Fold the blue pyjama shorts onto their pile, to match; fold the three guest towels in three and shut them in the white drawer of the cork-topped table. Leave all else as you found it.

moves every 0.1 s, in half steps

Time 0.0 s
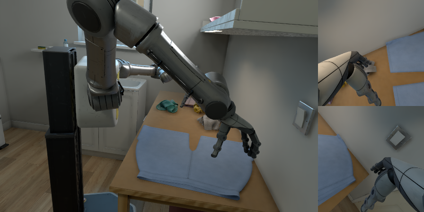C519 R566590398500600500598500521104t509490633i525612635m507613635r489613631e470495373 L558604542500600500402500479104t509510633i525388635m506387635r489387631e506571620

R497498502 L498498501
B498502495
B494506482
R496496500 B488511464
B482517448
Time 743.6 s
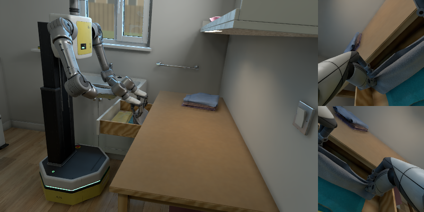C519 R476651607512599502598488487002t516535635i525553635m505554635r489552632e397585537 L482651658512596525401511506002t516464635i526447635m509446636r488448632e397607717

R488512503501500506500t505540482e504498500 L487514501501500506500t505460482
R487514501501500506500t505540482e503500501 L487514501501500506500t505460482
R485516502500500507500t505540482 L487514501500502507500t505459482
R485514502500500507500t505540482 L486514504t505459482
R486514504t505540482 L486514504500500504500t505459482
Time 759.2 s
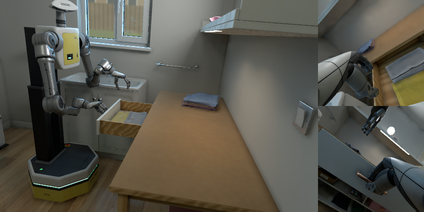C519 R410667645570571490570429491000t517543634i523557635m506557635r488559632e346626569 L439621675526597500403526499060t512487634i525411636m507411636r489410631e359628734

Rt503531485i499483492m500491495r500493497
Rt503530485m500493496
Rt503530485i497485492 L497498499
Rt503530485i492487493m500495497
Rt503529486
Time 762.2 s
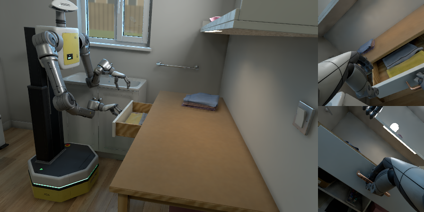C519 R443668641570570490570429491000t517541634i524550632m506550632r489551630e363622570 L439620675526597500403526499060t512487634i525411636m507411636r489410631e359628734

R555486494t506531485i498494496
R555484494r500499500
R555484494t506530485i498494497
R557484493t506530485
R555484494i499495497r500499500
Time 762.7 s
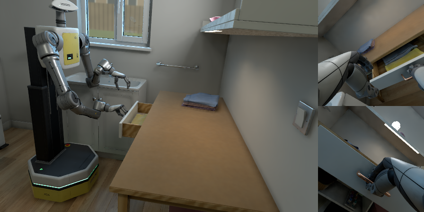C519 R454668639570570490570429491000t517541633i524551632m506549631r489550630e369619571 L439620675526597500403526499060t512487634i525411636m507411636r489410631e359628734

R556484495t506529485e535482504
R556484495
R555484494t506529486i499496497r500499500
R555484494
R555484494
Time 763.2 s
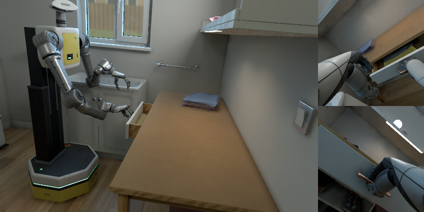C519 R466668637570570490570429491000t517541632i524550630m506549631r489549630e375617573 L439620675526597500403526500060t512487634i525411636m507411636r489410631e359628734

R557484493t506528486i499496498r500501500
R558484494
R556482495i499497498
R555482494r500499500e535480511
R555482494t506528487
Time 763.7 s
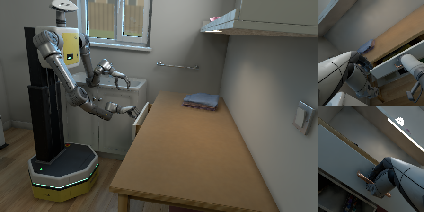C519 R478668636570570490570429491000t517540632i524551630m506549631r489549630e381614576 L439620675526597500403526500060t512487634i525411636m507411636r489410631e359628734

R551482494502500499500
R543482497t506528487r500501500
R529482498t506527487r500502501
Rr500501500
hold
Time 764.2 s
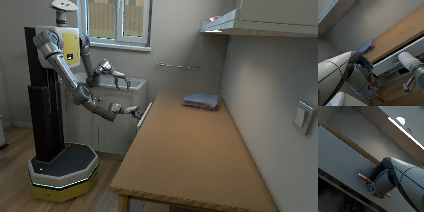C519 R484668635571570491569428491000t517540631i525550630m506549631r489550630e385612578 L439620675526597500403526500060t512487634i525411636m507411636r489410631e359628734

Ri500498499
Rr500499500
hold
Ri499498499
Rr500501500
hold
hold
Rr500499500
hold
hold
Rr500501500
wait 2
Rr500499500
hold
R512482500
R516484499r500501500
R519484500
R519484500
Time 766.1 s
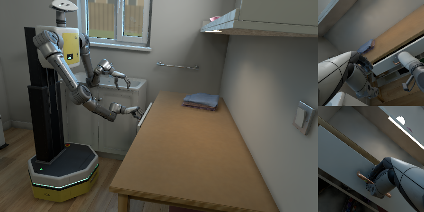C519 R485668635571570491569428491000t517540631i525551630m506549631r489550630e385612579 L439620675526597500403526500060t512487634i525411636m507411636r489410631e359628734

R518484498r500499500
R518484498
R519484500t506526487
R521484499r500501500
R521484499
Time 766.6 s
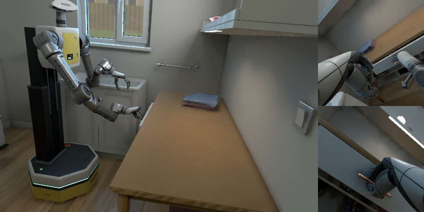C519 R487668635571570491569428491000t517540631i525551630m506549631r489549630e386611580 L439620675526597500403526499060t512487634i525411636m507411636r489410631e359628734

R520484497t506527488i499497499
R518484498t506528488i499496499r500499500
R518484498t506529488i498495498
R518484498t506530488i498495498
R521484499t506531488i498495498r500501500
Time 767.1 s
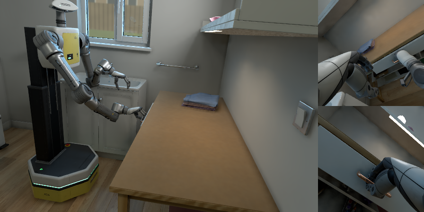C519 R489668634571570491569428491000t517540632i524550631m506549631r489549630e388610581 L439620675526597500403526499060t512487634i525411636m507411636r489410631e359628734

R521486499i498494498
R518486498t506532487i498493497
R518486498r500499500
R518486498i498492496
R520486497
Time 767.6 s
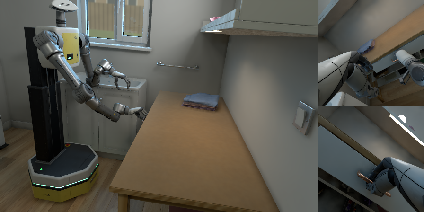C519 R492668634571570491569428491000t517541633i523551632m506549631r489549630e389610582 L439620675526597500403526500060t512487634i525411636m507411636r489410631e359628734

R520486497i499493496r500501500
R520486497t506531485
R518486498t506530485
R518486498i499494496r500499500
R520486497t506529486i498494497
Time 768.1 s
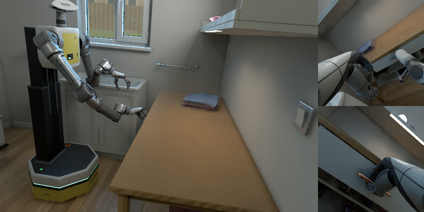C519 R494668634571570491569428491000t517541632i525550631m506549631r489550630e390609584 L439620675526597500403526499060t512487634i525411636m507411636r489410631e359628734

R497498499500500500500i498495497
Rt506529486r500501500
hold
Rt505524487i498493496m499498499
Rr500499500
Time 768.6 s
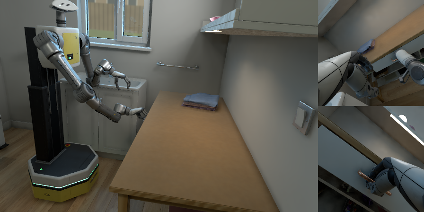C519 R493669634571570491569428491000t518545631i525553632m506551632r489550630e389609584 L439621675526597500403526499060t512487634i525411636m507411636r489410631e359628734

Ri499493497
Rt504521489i499494497
R500490500t503515492i499498499m500502500r500504500
R498488501t500497499i500511503m501512503r500512501
Rt497481502i502521504m501517503r500516502
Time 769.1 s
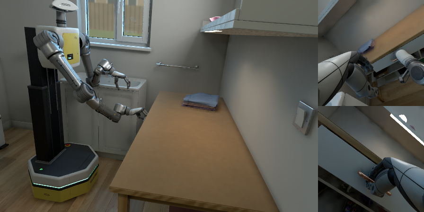C519 R494669634571570491569428491000t518544630i526556633m506553632r489554630e389609584 L439621675526597500403526499060t512487634i525411636m507411636r489410631e359628734

R496488500t496479503i503521504r500518501
R496492498m500515503r500513501
R500494496t499495501i501511502m500518504r500507500
R501496497t500501501i500509502m500519504r500504500
R501494497t500503500i499508501m501519504r500503500
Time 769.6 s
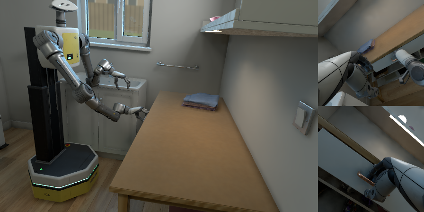C519 R492668634571570491569428491028t514524634i527571635m506565633r489572631e388610582 L439621675526597500403526499060t512487634i525411636m507411636r489410631e359628734

R501494494i498507501m501519504r500501500
R501494494t500502500i498505500m501518503
Ri498503500m501518503r500499500
R504496495t500501500m500517503
Rt500501500i499500500m500517504
Ri500499500
Rt500502500i500498500m500517504
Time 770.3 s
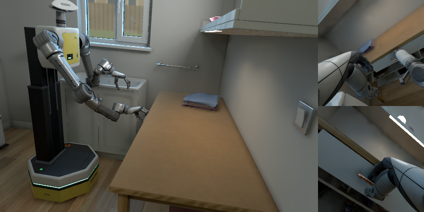C519 R491667634571570491569428491029t515528634i523575636m506571634r489573631e388610582 L439620675526597500403526499060t512487634i525411636m507411636r489410631e359628734

R502492496i501497500
R498488497m500517504
R491484496i501499500
R486480497
R483478499
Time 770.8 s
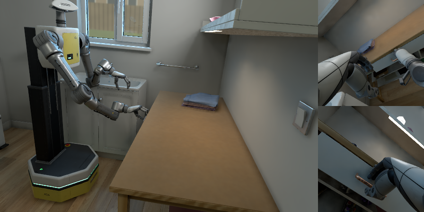C519 R489664634571570491569428491032t515529634i524573636m506582638r489573631e387610579 L439621675526597500403526499060t512487634i525411636m507411636r489410631e359628734

R480478498m501504501
R477478500m500494499
R475478502m500488498
R478478502m500488497
R478480502
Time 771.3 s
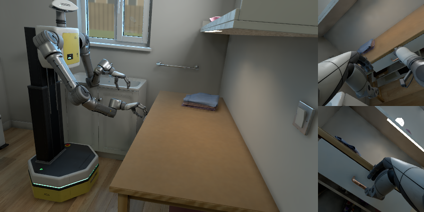C519 R484659635571570491569429491029t515529634i525573636m507576636r489573631e384611574 L439620675526597500403526499060t512487634i525411636m507411636r489410631e359628734

R482482502
R486486500m500499500e501498490
R491490501
hold
hold
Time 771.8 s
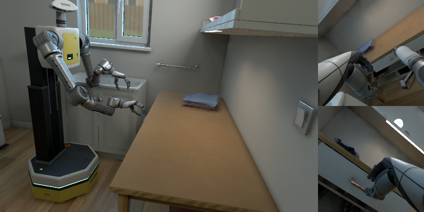C519 R481656635571570491569429491027t515529634i525573636m507573636r489573631e384611572 L439620675526597500403526499060t512487634i525411636m507411636r489410631e359628734

R491490496501500502500t500498501i500501500m500501500r500502500
R480480491500500504500t499495500i500505500m500505500r500505500
R467470485500500507500t499492500i500508500m500508500r500508500
R459462481501500509500t498490500i500510500m500510500r500510500
R455458481502500511500t498489500i500510500m500510500r500511500
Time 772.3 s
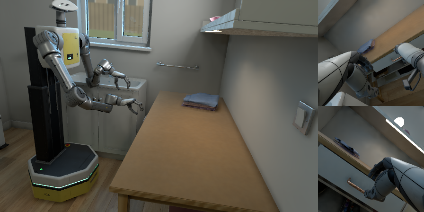C519 R475651633567573492573432491043t514521634i525581636m507581636r489581631e381611565 L439620675526597500403526500060t512487634i525411636m507411636r489410631e359628734

R457458480502502511500t498489500i500511500m500510500r500511500e483494458
R457460480502502511500t498489500i500511500m500511500r500511500e486492462
R456460478501502509500t499491500i500509500m500509500r500508500e484492463
R455458481499500510500r500505500
R455456481499500510500
